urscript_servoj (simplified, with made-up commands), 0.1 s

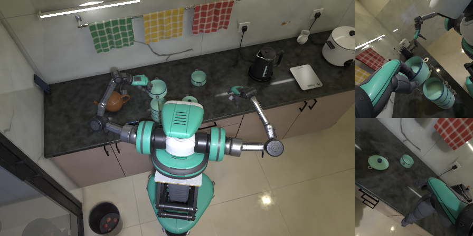R joints 67 98 -22 126 -73 75 -170, 419 -298 1045, 0 1 -100, 90 43 1, 96, tips 15 -12 123, 21 106 124, 4 106 125, -13 107 122, -28 104 102. L joints 68 76 -1 118 133 -90 -16, 346 227 1156, 10 -28 -96, -30 91 -29, 0, tips 15 -41 124, 22 -52 125, 6 -51 125, -10 -43 56, -22 -42 51. Torso joints 160. Base. Camera -648 -70 2518, 52 6 -85, 11 -99 -1
right: servoj([1.1639, 1.7071, -0.3861, 2.2032, -1.2710, 1.3064, -2.9621])
right: rq_move(0)
right: set_thumb([0.015, -0.012, 0.123])
right: set_index([0.021, 0.106, 0.124])
right: set_middle([0.004, 0.106, 0.125])
right: set_ring([-0.013, 0.107, 0.122])
right: set_little([-0.028, 0.104, 0.102])
left: servoj([1.1882, 1.3233, -0.0235, 2.0523, 2.3243, -1.5665, -0.2822])
left: rq_move(255)
left: set_thumb([0.015, -0.041, 0.124])
left: set_index([0.022, -0.052, 0.125])
left: set_middle([0.006, -0.051, 0.125])
left: set_ring([-0.010, -0.043, 0.056])
left: set_little([-0.022, -0.042, 0.051])
set_torso([0.160])
set_base([0.000, 0.000, 0.0000])

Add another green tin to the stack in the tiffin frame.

left: servoj([1.0545, 1.3376, 0.0811, 2.0805, 2.3261, -1.5457, -0.3044])
left: set_thumb([0.019, -0.072, 0.108])
left: set_index([0.019, -0.033, 0.116])
left: set_middle([0.005, -0.036, 0.116])
left: set_ring([-0.011, -0.043, 0.056])
set_base([0.000, 0.000, -0.0001])
